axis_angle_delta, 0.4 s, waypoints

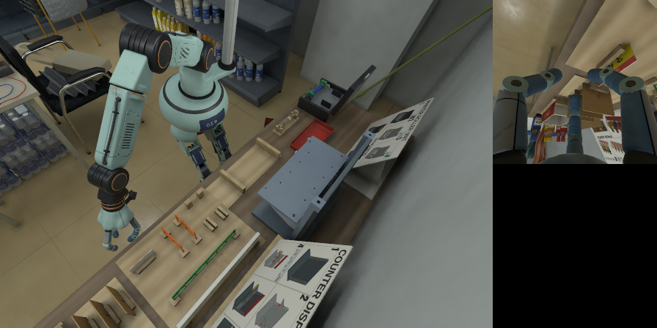R 352 -578 93, 21 -32 -92, 98 14 17, 40, tips 0 -28 147, 24 14 146, -24 14 147. Base. Camera 780 -470 898, -41 41 -82, 65 76 5

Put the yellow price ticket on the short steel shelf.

position: 0.0 0.0 0.0; rotation: 0.07 0.95 -0.30 0.1; gripper: 4.0; thumb: 0.0 0.0 0.0; index: 0.0 0.0 0.0; middle: 0.0 0.0 0.0
base: 7.5 1.7 0.0
